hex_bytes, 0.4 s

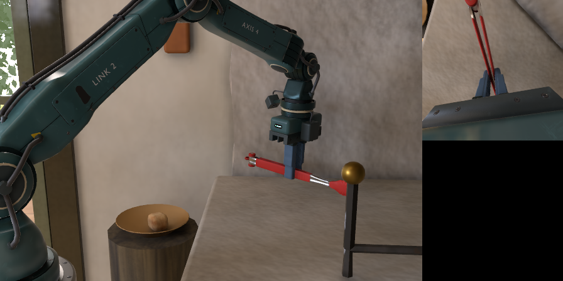R 165 307 951, -3 100 4, 74 0 67, 11. Camera 1243, 0 24 97, 100 1 0

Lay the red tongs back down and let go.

4EB9D98AE8087CE897F2C
